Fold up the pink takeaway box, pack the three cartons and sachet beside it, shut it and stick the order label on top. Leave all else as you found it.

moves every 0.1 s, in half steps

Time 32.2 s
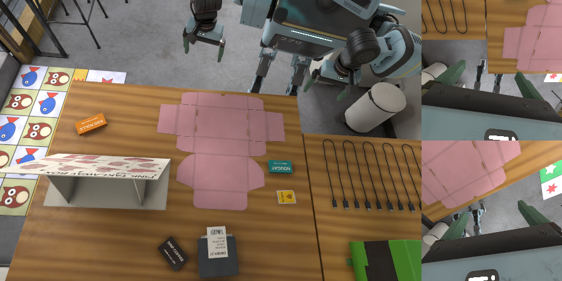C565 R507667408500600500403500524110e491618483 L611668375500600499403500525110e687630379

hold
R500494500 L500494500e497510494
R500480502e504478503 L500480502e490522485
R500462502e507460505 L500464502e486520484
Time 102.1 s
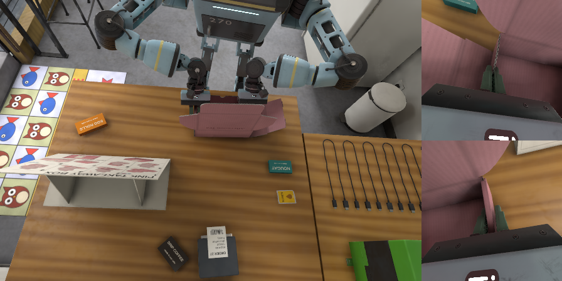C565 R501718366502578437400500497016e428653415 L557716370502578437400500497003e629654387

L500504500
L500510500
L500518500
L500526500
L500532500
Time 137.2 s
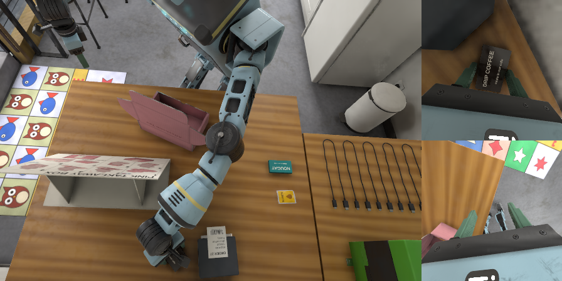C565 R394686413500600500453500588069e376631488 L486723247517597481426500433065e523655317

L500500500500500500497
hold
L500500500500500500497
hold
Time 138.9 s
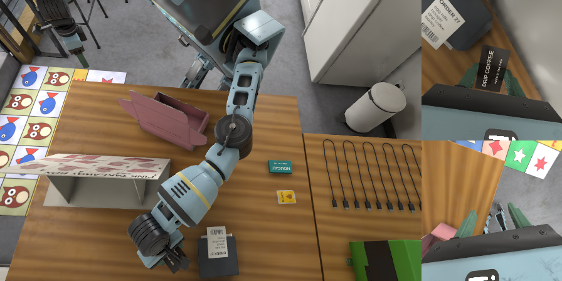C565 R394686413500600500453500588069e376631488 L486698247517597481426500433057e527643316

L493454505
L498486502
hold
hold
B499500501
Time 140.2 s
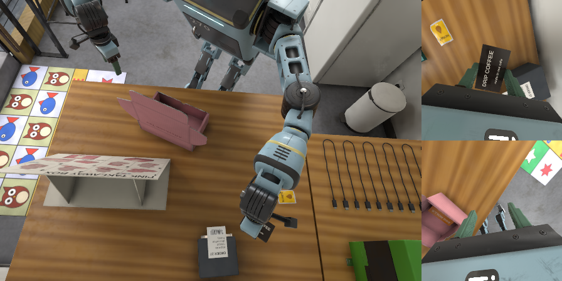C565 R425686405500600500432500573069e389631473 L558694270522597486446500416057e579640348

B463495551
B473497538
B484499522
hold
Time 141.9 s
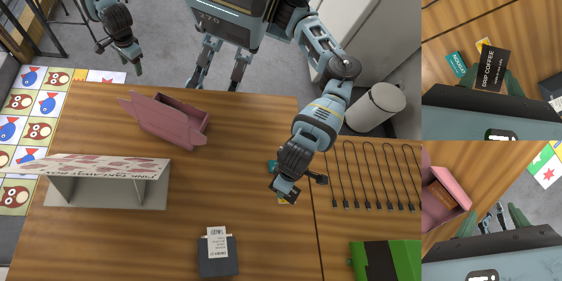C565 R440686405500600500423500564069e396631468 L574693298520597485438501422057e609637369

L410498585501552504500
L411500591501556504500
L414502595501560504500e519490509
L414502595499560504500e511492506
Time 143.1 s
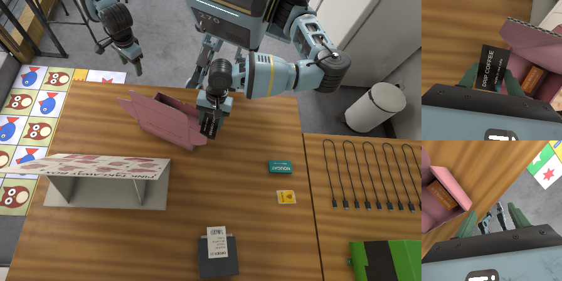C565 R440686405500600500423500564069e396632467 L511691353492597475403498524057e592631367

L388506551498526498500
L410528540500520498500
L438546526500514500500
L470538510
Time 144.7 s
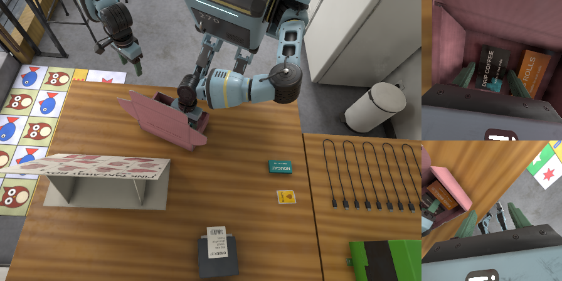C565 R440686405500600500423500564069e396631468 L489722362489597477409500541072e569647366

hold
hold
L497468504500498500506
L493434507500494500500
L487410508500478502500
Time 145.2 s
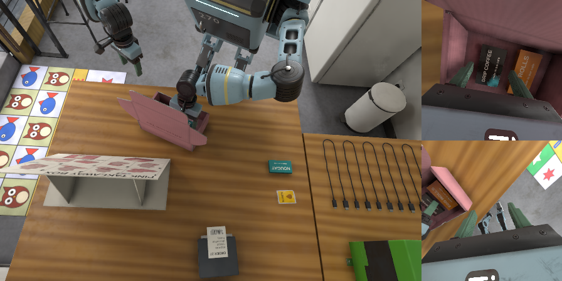C565 R440686405500600500423500564069e396631468 L489714363490597476408500539078e569643366

L485408508501460504500
L511430495503446506500
L545462478505440507500e533476496
L582482463507440507500e568488489
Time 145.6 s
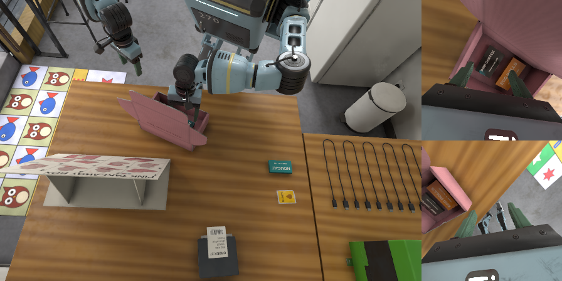C565 R440686405500600500423500564069e396631468 L492699361495597475400495502078e571636367

L605492454507446505500e594498489
L616498451507452505500e606504494
L617500453507454505500e607504502
L617502453510456503500e604504510
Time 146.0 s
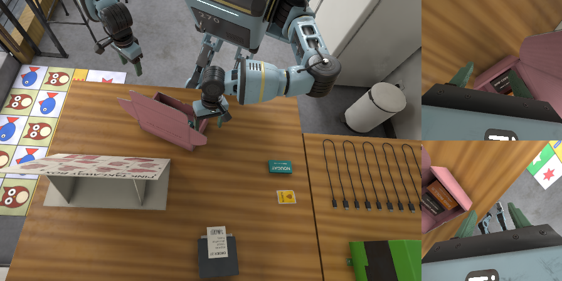C565 R440686405500600500423500564069e396631468 L516698351499598480407492463078e594636366

L615502453510458503500
L617502453508456503500
L617502455508454503500
L617500455508452503500
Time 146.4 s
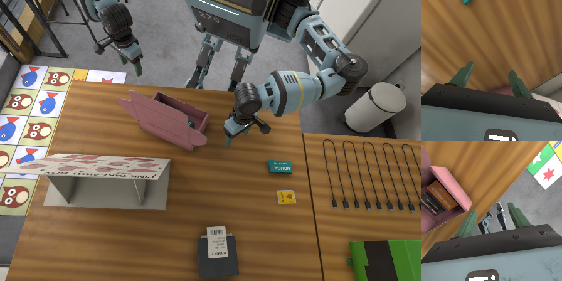C565 R440686405500600500423500564069e396631468 L542699340502599487425492434078e615638371

L617500457508448503500
L617502459510444503500e568506534
L617506459509440505500e560506532
L612512463507438505500e552510531
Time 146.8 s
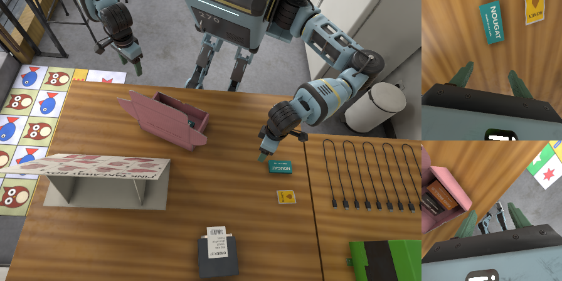C565 R440686405500600500423500564069e396631468 L568699331502600495460496408078e630640378

L601522467508440503500
L576538476506452503500
L550550487504468503500
L525536493502484500500
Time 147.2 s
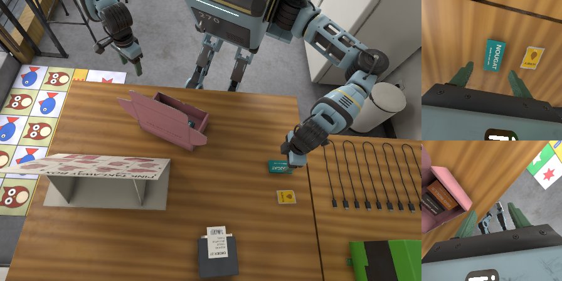C565 R440686405500600500423500564069e396631468 L585707325500600500496500400078e637644383

hold
hold
hold
hold
hold
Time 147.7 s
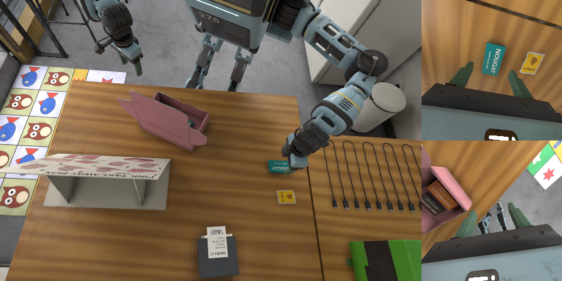C565 R440686405500600500423500564069e396631468 L586708325500600500498500400078e637645383

L500532500
L500564500500500500497
L500570498
L500558498498498500497
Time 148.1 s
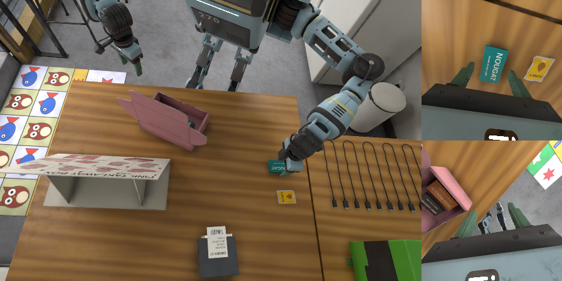C565 R440686405500600500423500564069e396631468 L586719325500600501498501400075e636648382

L500534500
L500510500500500500497
hold
L500500500500500500497
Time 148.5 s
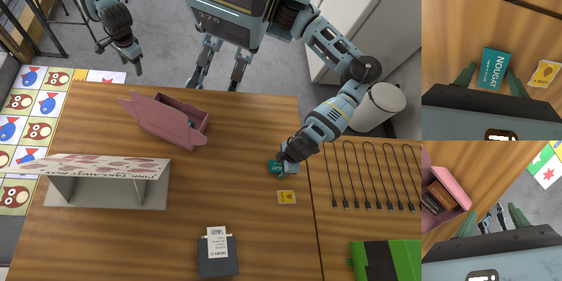C565 R440686405500600500423500564069e396631468 L586724325500600500499500400069e635650381

hold
L500500500500500500497
hold
L500500500500500500497
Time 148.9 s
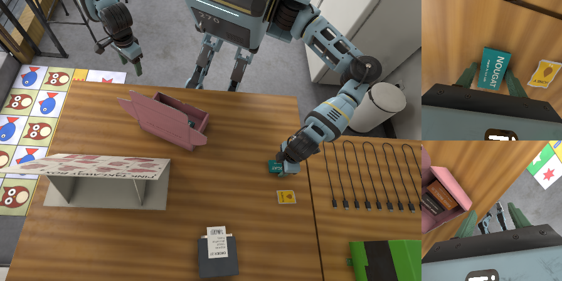C565 R440686405500600500423500564069e396631468 L586724325500600500499500400063e635650381

hold
L500500500500500500497
hold
L500500500500500500497
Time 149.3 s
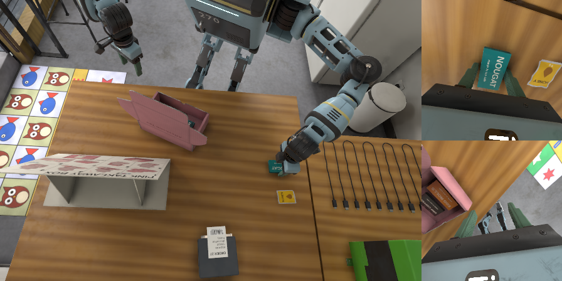C565 R440686405500600500423500564069e396631468 L586724325500600500499500400057e635650381

hold
L500500500500500500497
hold
L500500500500500500497
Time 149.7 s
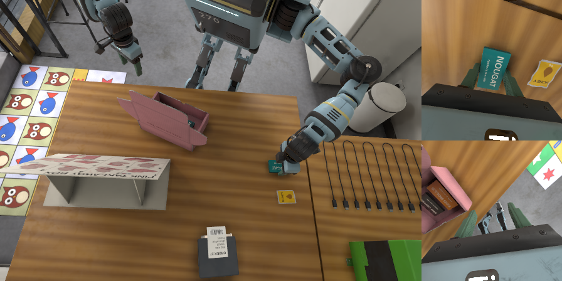C565 R440686405500600500423500564069e396631468 L586724325500600500499500400051e635650381

hold
L500500500500500500497
hold
L500500500500500500497
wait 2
L492466503500506500497e504484503
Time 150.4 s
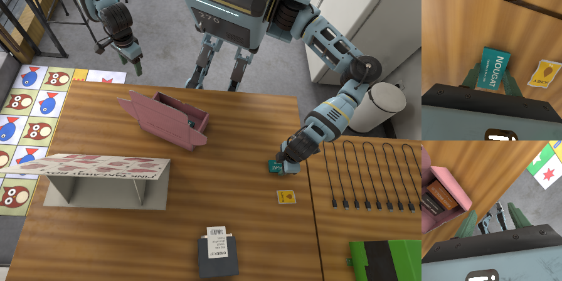C565 R440686405500600500423500564069e396631468 L586723325500600500498500400049e635650381

L477436509500514500500e500474500
L442434526500532500500e489476492
L408450540502552500500e470478480
L391470548502564500500
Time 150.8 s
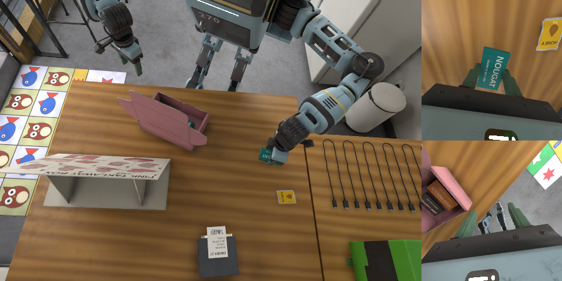C565 R440686405500600500423500564069e396631468 L571710331500600500468500405049e632644379

L387482547502568500500
L387484547502568500500
L387480545500568500500
L387476545500568500500e420480467
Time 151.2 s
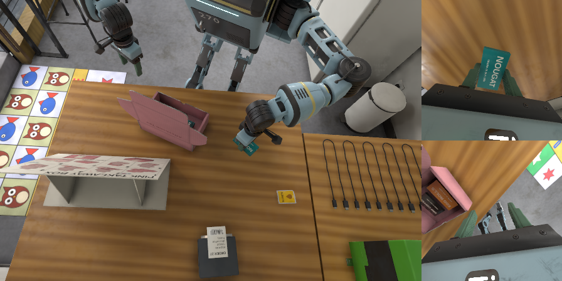C565 R440686405500600500423500564069e396631468 L546706342501600500425501434049e619643372

L385472543500568500500
L385468543500566500500
L383464541500566500500
L381462540502568502500
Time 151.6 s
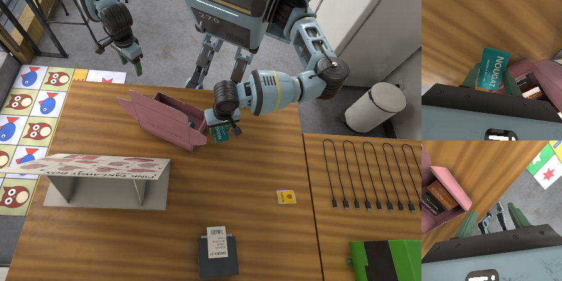C565 R440686405500600500423500564069e396631468 L520699352502600499402502481049e598639366

L381464540502568502500e394478492
L381470540500566502500
L386482539500564502500
L411514530502550502500
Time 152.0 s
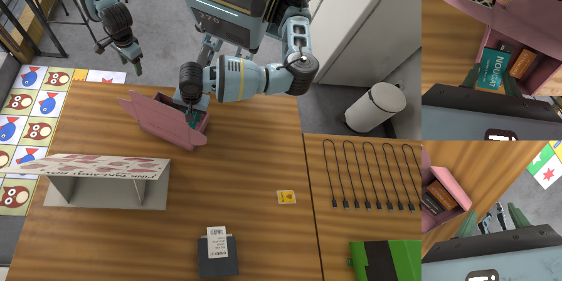C565 R440686405500600500423500564069e396631468 L495694361500600500405501530049e575636366

L443542518502532502500
L473534506500516502500
hold
L500500500
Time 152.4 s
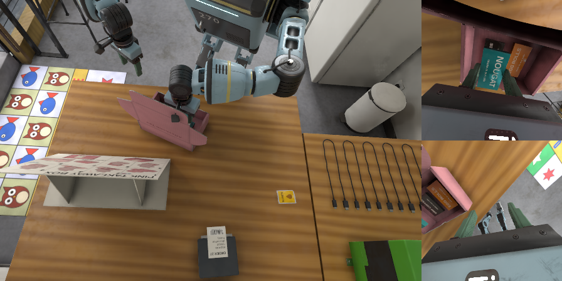C565 R440686405500600500423500564069e396631467 L490699363500600500408500540049e567640367

hold
L500506498
L500530498
L500556498
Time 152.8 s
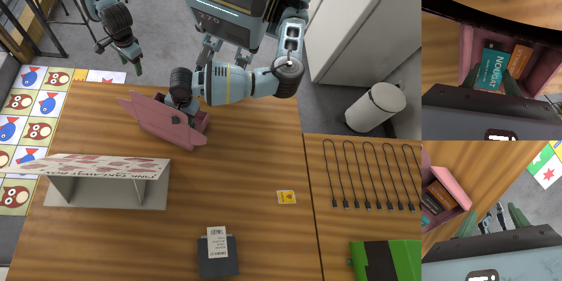C565 R440686405500600500423500564069e396631468 L490704362500600500408500540049e567641367

L500570498500502500500
L498566498
L500556498
L500542498500500500515
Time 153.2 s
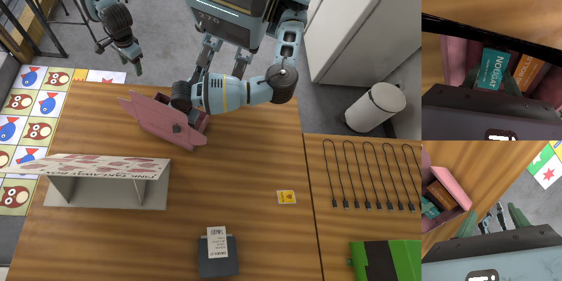C565 R440686405500600500423500564069e396631468 L489717362500600500408500540049e566649367

L500524500
hold
L500500500
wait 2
L500468500500500500514
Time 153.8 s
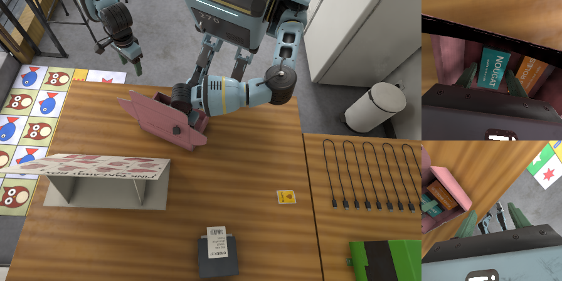C565 R440686405500600500423500564069e396631468 L489719362500600500408499540064e566651367

L504432499500498500500e504454499
L512404498500492500500e516438498
L525394497500486498500e529444498
L552402491500470498500e549448497
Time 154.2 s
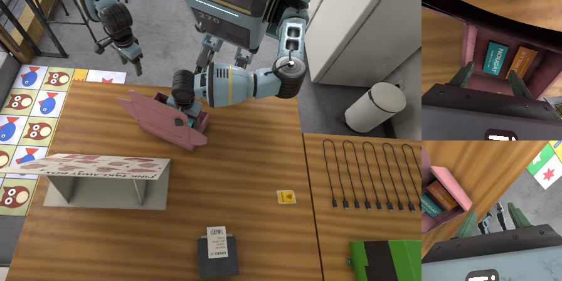C565 R440686405500600500423500564069e396632468 L492700361500600500406500535078e570640367

L577422484498454498500e573456498
L593454472498444498500e585474497
L604490466500440498500e593496499
Re500496502 L605504454500438498500e594500505
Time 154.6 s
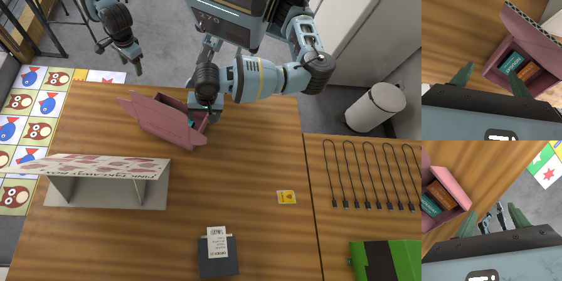C565 R440686405500600500423500564069e396631468 L512689356501600499400501495078e588634366

L604510446500438500500
L601512439500440500500
L600508433500440500500
L598512431500440500500
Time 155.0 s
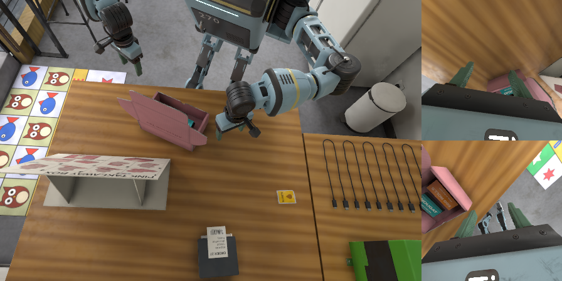C565 R440686405500600500423500564069e396631468 L534692342501600500413501450078e607636368

L597512428500442500500e552508515
L595512426500444500500e546504516
L595512426500444500500e535504513
L593514424500446498500
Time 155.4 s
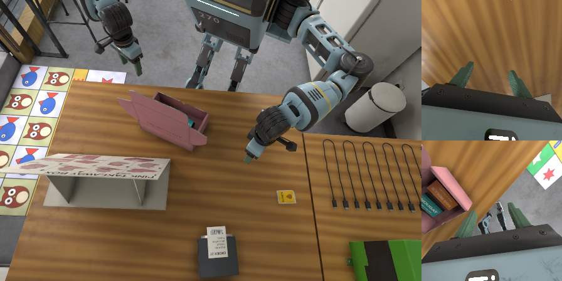C565 R440686405500600500423500564069e396631468 L556694326500600501443501418078e617637372

L591514424498448498500
L591516424498450500500
L591518422498450500500
L587526421498452500500
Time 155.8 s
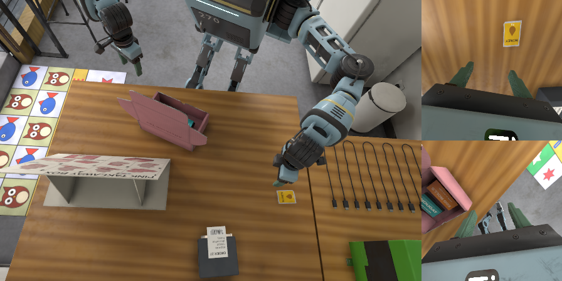C565 R440686405500600500423500564069e396631468 L576698308500600501480501402078e619641372

L578536428498458500500
L558548445498470500500
L537552465498482498500
L514534484
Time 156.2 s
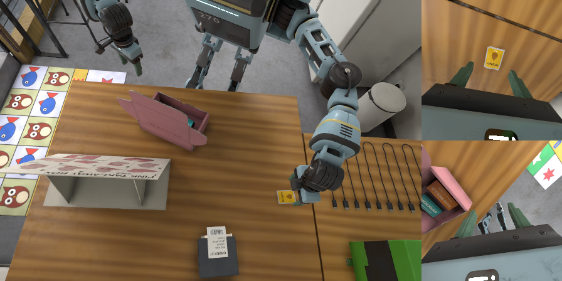C565 R440686405500600500423500564069e396631468 L589708296500600501505501400078e612646369

L501512496
L500500500498500500500
L500500500
hold
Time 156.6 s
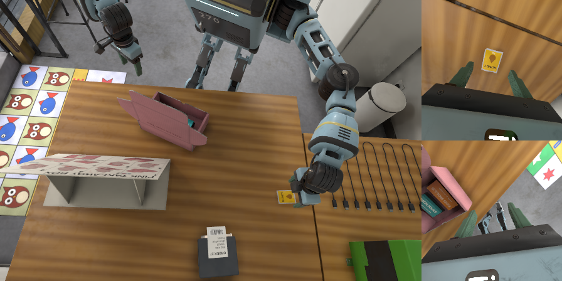C565 R440686405500600500423500564069e396631468 L590709295500600500506500400078e612647369

hold
hold
L498500500
hold
hold
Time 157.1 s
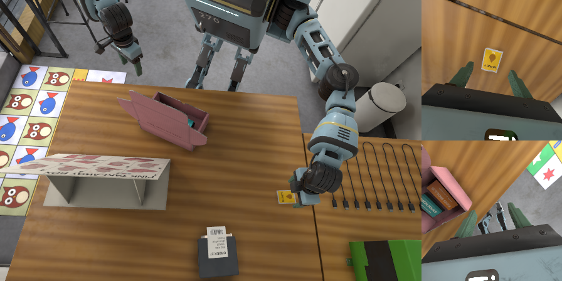C565 R440686405500600500423500564069e396631468 L589709295500600500505500400078e612647369

hold
L500532500
L500564500500502500488
L500572500
